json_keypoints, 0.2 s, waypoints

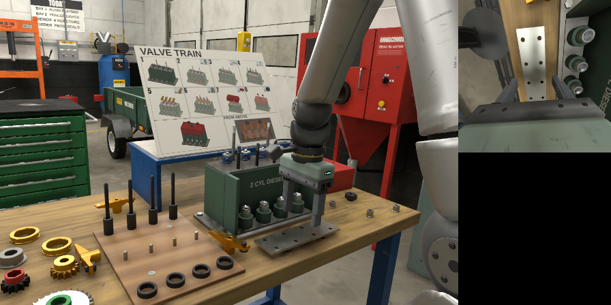R 410 -143 59, 0 0 -100, 100 1 0, 72. Base. Camera -55 367 366, 80 -54 -26, -55 -83 4
{"arm": {"points": [409.3, -143.1, 179.1, 363.6, -143.4, 59.0, 455.5, -142.8, 59.2]}, "base": [0.0, 0.0, 0.000]}

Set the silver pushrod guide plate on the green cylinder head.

{"arm": {"points": [409.4, -143.6, 179.2, 363.5, -143.5, 59.2, 455.5, -142.9, 59.3]}, "base": [0.0, -0.1, 0.000]}
